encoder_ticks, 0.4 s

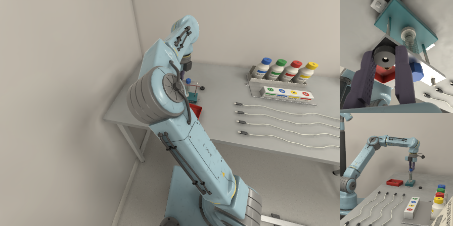R joints -72 44 -80 85 10 105 87, 510 250 124, 0 0 -100, 80 -60 0, 24. Torso joints 370. Camera 13 200 490, 60 12 -79, 20 -98 0
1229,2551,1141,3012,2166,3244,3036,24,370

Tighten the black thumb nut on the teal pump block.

1202,2661,972,3037,2211,3384,3430,16,370
